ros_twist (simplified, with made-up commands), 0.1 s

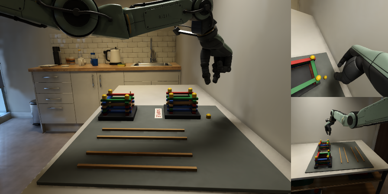R 870 299 166, 0 0 -100, 85 53 0, 11, tips 20 35 148, 21 78 150, 8 53 89, -13 49 80. Base. Camera 605 -366 284, 2 96 -26, 100 -3 -2

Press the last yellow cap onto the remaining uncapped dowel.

twist: {linear: {x: 0.000, y: 0.000, z: -0.102}, angular: {x: 0.00, y: 0.00, z: 0.00}}
gripper: {position: 0.011}
thumb: {thumb_x: 0.000, thumb_y: 0.000, thumb_z: 0.000}
index: {index_x: 0.000, index_y: 0.000, index_z: 0.000}
middle: {middle_x: 0.000, middle_y: 0.000, middle_z: 0.000}
ring: {ring_x: 0.000, ring_y: 0.000, ring_z: 0.000}
cmd_vel: {linear: {x: 0.000, y: 0.000}, angular: {z: 0.00}}
